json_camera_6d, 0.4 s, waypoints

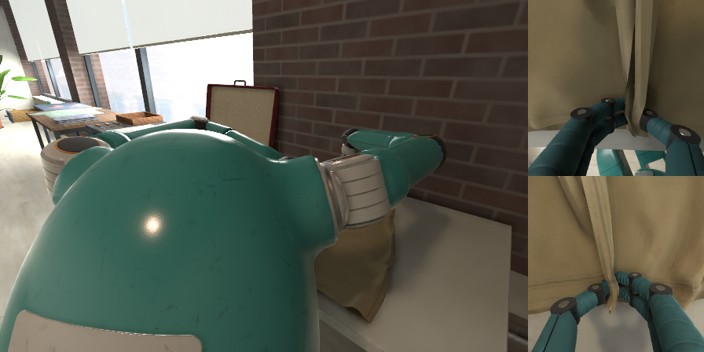R 308 88 974, 1 92 38, -72 -26 64, 2, tips 0 -12 145, 12 6 147, -12 7 146. L 57 206 698, 0 92 39, 72 27 -64, 0, tips 0 27 143, 12 9 141, -12 10 141. Base. Camera 552, 0 -92 -38
{"right": {"position": [0.308, 0.088, 0.974], "rotation": [-0.690, 0.280, -0.668, -0.724, -0.258, 0.640], "gripper": 0.002, "thumb": [0.000, -0.012, 0.145], "index": [0.012, 0.006, 0.147], "middle": [-0.012, 0.007, 0.146]}, "left": {"position": [0.057, 0.206, 0.698], "rotation": [0.690, -0.282, 0.666, 0.724, 0.269, -0.635], "gripper": 0.000, "thumb": [0.000, 0.027, 0.143], "index": [0.012, 0.009, 0.141], "middle": [-0.012, 0.010, 0.141]}, "base": [0.000, 0.000, 0.000]}

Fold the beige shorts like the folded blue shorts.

{"right": {"position": [0.309, 0.081, 0.970], "rotation": [-0.690, 0.277, -0.669, -0.724, -0.255, 0.641], "gripper": 0.000, "thumb": [0.000, 0.010, 0.134], "index": [0.012, -0.011, 0.138], "middle": [-0.012, -0.011, 0.138]}, "left": {"position": [0.057, 0.195, 0.693], "rotation": [0.691, -0.281, 0.666, 0.723, 0.272, -0.635], "gripper": 0.000, "thumb": [0.000, 0.014, 0.140], "index": [0.012, 0.015, 0.138], "middle": [-0.012, 0.016, 0.137]}, "base": [0.000, 0.000, 0.000]}
